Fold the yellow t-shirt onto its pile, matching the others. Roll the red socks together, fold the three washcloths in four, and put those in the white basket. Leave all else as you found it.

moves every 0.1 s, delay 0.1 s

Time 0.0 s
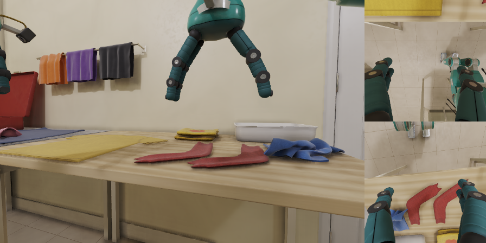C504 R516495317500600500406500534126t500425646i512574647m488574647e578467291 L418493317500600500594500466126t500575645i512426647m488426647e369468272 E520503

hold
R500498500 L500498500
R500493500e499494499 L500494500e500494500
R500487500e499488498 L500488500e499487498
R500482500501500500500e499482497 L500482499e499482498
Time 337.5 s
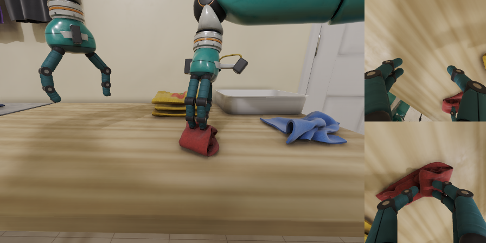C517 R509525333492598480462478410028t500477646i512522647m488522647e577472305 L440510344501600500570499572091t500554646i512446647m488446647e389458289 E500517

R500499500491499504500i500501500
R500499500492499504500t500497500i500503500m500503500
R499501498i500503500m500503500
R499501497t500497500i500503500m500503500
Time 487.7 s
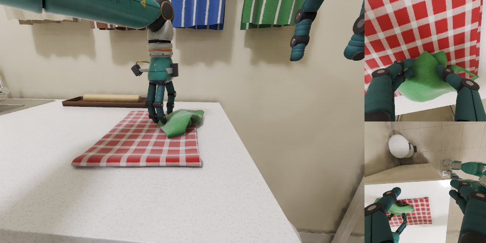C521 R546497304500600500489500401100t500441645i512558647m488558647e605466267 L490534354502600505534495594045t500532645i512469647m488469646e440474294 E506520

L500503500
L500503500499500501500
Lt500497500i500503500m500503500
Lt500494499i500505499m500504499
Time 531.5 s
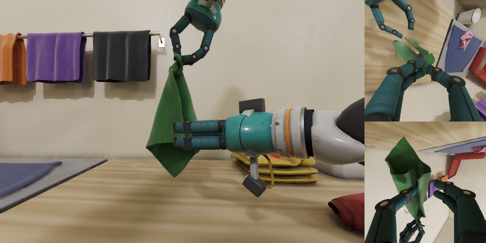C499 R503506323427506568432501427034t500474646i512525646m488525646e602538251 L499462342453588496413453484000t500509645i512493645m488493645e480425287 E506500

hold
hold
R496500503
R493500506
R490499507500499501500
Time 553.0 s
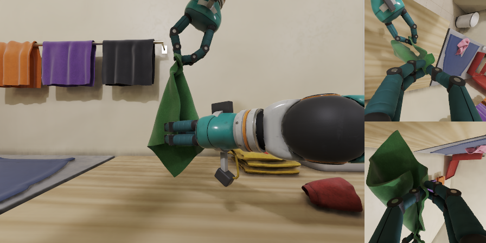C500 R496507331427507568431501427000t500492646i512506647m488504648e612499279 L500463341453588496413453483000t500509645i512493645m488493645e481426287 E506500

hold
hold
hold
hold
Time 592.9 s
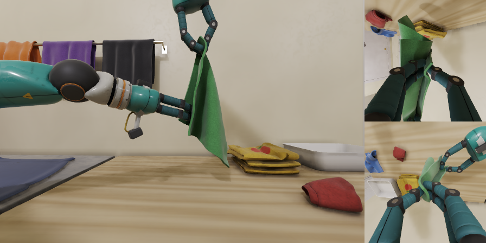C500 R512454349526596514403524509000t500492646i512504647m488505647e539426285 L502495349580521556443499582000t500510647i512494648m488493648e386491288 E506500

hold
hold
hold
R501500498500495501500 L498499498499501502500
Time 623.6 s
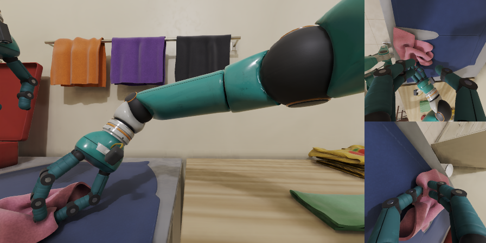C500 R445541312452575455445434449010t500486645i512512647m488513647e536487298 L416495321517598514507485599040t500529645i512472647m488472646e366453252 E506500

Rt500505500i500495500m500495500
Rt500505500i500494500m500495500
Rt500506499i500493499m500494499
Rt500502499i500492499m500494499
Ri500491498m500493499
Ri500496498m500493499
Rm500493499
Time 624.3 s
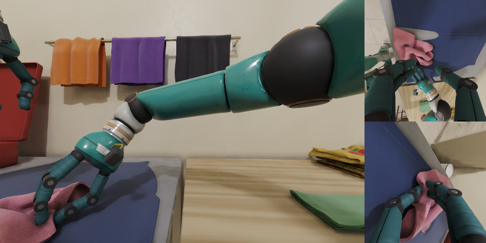C500 R445541312452575455445434449005t500486647i512507648m488507648e536487298 L416495321517598514507485599040t500529645i512472647m488472646e366453252 E506500

Ri500496498
Rt500510496i500490497m500493497
Rt500516493i500486495m500490495
Rt500520491i500484493m500487493
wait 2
R500498500501500500500
R500497500
R501495501501501499500
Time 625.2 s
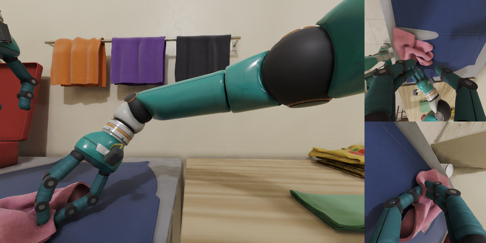C500 R445541311452576455445434448003t500486647i512506648m488506647e536487298 L416495321517598514507485599040t500529645i512472647m488472646e366453252 E506500

R501494501
R501492500501500498500
R501490500502500498500
R501489501503500497500
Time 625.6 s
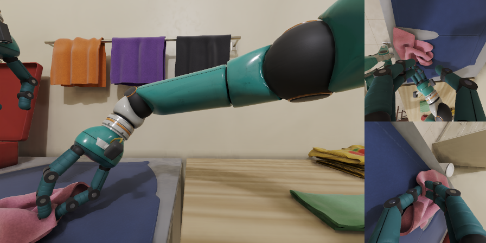C500 R446538312453577457444436448002t500486647i512506648m488506647e537485298 L416495321517598514507485599040t500529645i512472647m488472646e366453252 E506500

R501487501503500497500i500485493
R502485500503500497500
R503483501503500496500
R503481501504500495500e498480500
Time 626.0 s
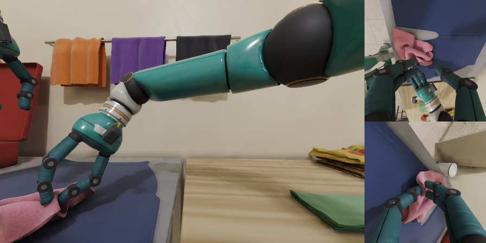C500 R446533312456581460441441445002t500486647i512506648m488506647e537479299 L416495321517598514507485599040t500529645i512472647m488472646e366453252 E506500

R503480501504501495500e498478500
R503479501504502495500e500479499
R504479502504503495500e502479498
R505479501504504495500e503478498
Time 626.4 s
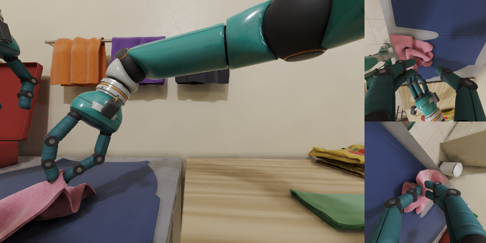C500 R448522313463587467435450442002t500486647i512506648m488505647e537468299 L416495321517598514507485599040t500529645i512472647m488472646e366453252 E506500

R505479501504504495500e503477497
R506479502504504495500
R506479502504504495500
R506478502504504495500
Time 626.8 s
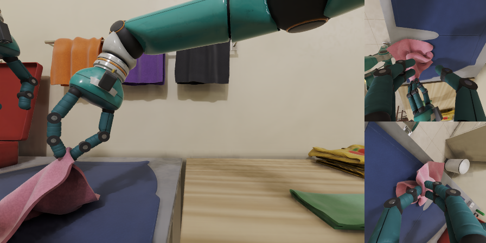C500 R451513314467591475428459444002t500486647i512505648m488505647e538459297 L416495321517598514507485599040t500529645i512472647m488472646e366453252 E506500

R507479501503504495500
R507480502503504495500
R507480502504504495500
R508479502504504495500
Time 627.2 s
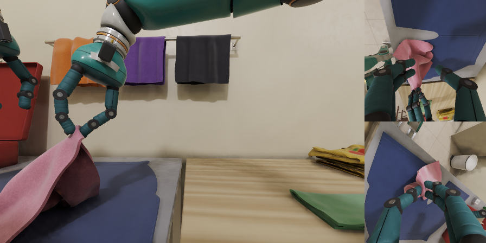C500 R454504315473595482422467446002t500486647i512505648m488505647e538451295 L416495321517598514507485599040t500529645i512472647m488472646e366453252 E506500

R509480502504503495500
R509481503504504495500e501482493
R509482503504504495500e501481492
R509482503504504495500
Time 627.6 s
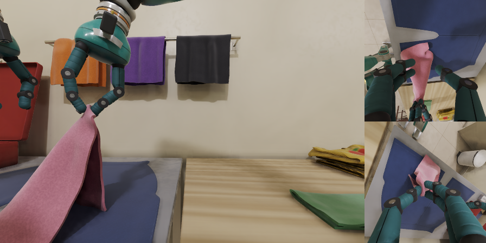C500 R457496316478597488418475449002t500486647i512505647m488505646e538445293 L416495321517598514507485599040t500529645i512472647m488472646e366453252 E506500

R509482503504504495500
R510483503504504495500
R511484504504504495500
R511485504503504495500
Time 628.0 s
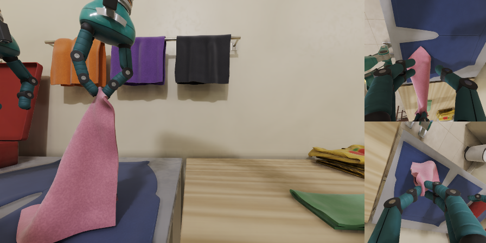C500 R462489318485599495413485453002t500486647i512505647m488505646e539439291 L416495321517598514507485599040t500529645i512472647m488472646e366453252 E506500

R511485504503503496500
R512486505503503496500
R513486505503503496500
R514486506503503496500e503489494
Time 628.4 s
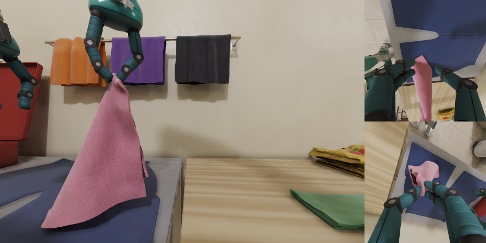C500 R467482320491600501410492457002t500486647i512505647m488505646e539435288 L416495321517598514507485599040t500529645i512472647m488472646e366453252 E506500

R514486507503503496500e504489493
R515486507503503496500
R517487508503503496500
R518487508503503497500
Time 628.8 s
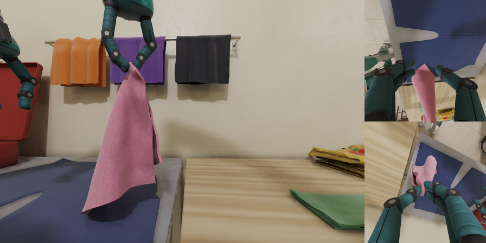C500 R474475324498600506408500461002t500486647i512505647m488505646e541430286 L416495321517598514507485599040t500529645i512472647m488472646e366453252 E506500

R518487509503503496500
R518488509503503496500
R519488509503503496500
R521488510503503496500
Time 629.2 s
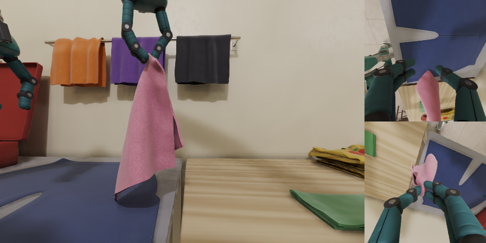C500 R481471327503599510406506465002t500486647i512505647m488505646e543428285 L416495321517598514507485599040t500529645i512472647m488472646e366453252 E506500

R521488511503503496500e506494496
R522489512503503496500e507493495
R522489511503503497500e508494497
R522490511503503497500e508496498
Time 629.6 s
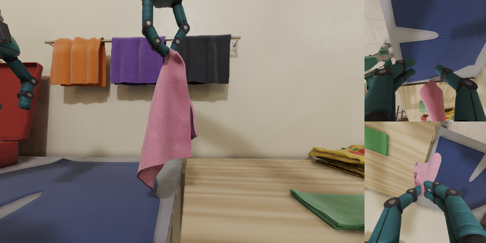C500 R491465332509599514406513470002t500486647i512505647m488505646e547425284 L416495321517598514507485599040t500529645i512472647m488472646e366453252 E506500

R522491512503503496500e506497498
R521492511502503496500e505497498
R519492510502502497500
R517494509502502498500
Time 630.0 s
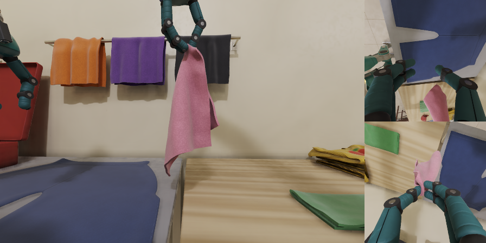C500 R501461337514597518405519475002t500486647i512505647m488505646e550423283 L416495321517598514507485599040t500529645i512472647m488472646e366453252 E506500

R516495508502502498500
R514496507502502497500
R512496506
R509497505501501499500
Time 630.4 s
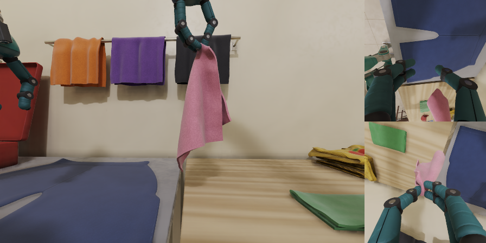C500 R508459341518596520405522478002t500486647i512505647m488505646e552423283 L416495321517598514507485599040t500529645i512472647m488472646e366453252 E506500

R507498504501501499500
R505498503
R504499502
hold
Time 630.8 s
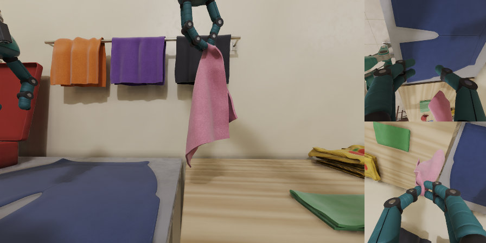C500 R511458343520596521405524479002t500486647i512505647m488505646e553423283 L416495321517598514507485599040t500529645i512472647m488472646e366453252 E506500

hold
hold
hold
hold
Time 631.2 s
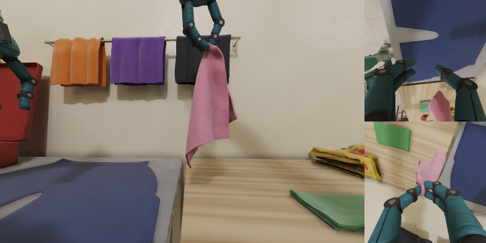C500 R512458343520596521405524479002t500486647i512505647m488505646e554423283 L416495321517598514507485599040t500529645i512472647m488472646e366453252 E506500

hold
hold
hold
hold
